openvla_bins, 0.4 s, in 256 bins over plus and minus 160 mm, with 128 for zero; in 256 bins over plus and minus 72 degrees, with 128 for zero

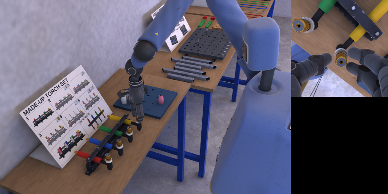R -33 88 1450, 5 81 58, -22 -56 80, 27, tips 0 -25 176, 15 24 178, -15 24 178. Base. Camera 998, -5 -81 -58

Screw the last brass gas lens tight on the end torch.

129 127 128 124 72 88 21 128 135 128 128 122 128 128 122 128 128 128 128
